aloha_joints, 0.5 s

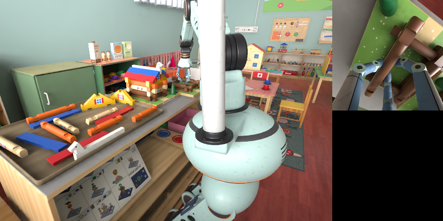R joints 52 54 65 4 54 -144, 378 -524 883, 0 -7 -100, 0 100 -7, 29, tips 0 -20 148, 21 12 147, -21 12 147. Torso joints 281. Base. Camera -218 603 1197, 51 -76 -40, -83 -56 1
[0.905, 0.935, 1.134, 0.072, 0.944, -2.515, 0.20, 0.000, -0.020, 0.148, 0.021, 0.012, 0.147, -0.021, 0.012, 0.147, 0.281, 0.000, 0.000, 0.000]

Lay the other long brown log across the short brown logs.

[0.903, 0.952, 1.131, 0.073, 0.932, -2.511, 0.10, 0.000, 0.007, 0.134, 0.010, -0.007, 0.138, -0.010, -0.007, 0.138, 0.281, 0.000, 0.000, 0.000]
